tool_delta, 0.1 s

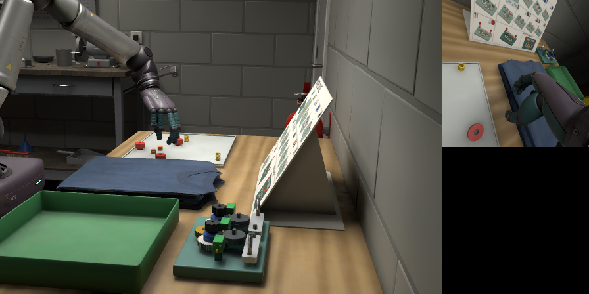R -145 323 1428, 0 100 -1, 61 -1 -79, 46, tips 15 16 124, 24 77 125, 7 77 125, -10 40 66, -21 40 59. Base. Camera 412, 0 24 97, 100 -2 0

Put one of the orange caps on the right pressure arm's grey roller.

R523425513501500490500t500500500i500500500m500500500r500500500l500500499 B500500500
